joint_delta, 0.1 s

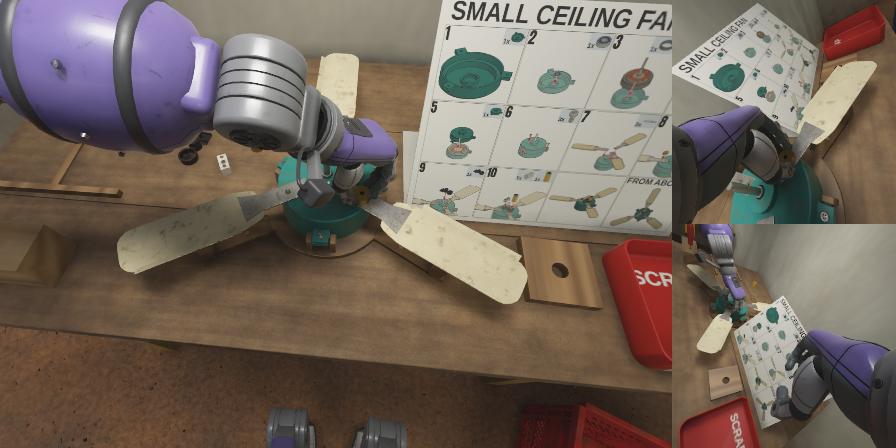R joints 96 104 -45 106 123 -80 -33, 364 -415 323, 0 -1 -100, 74 67 0, 16, tips 17 25 106, 17 69 108, 6 44 74, -10 40 66. L joints 113 39 -100 126 53 -53 45, 417 -4 93, 0 1 -100, -60 80 1, 18, tips 15 -31 124, 24 -64 125, 6 -64 124, -10 -40 61. Torso joints 407. Base. Head 6 61. Camera 159 7 468, 48 5 -88, 10 -100 0

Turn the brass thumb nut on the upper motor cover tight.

R500499501501499499501501t500500500i500500500m500500500r500500500 L555504447433727633156485t501484495i498510497m500507497r500499497 B500500500 E500500
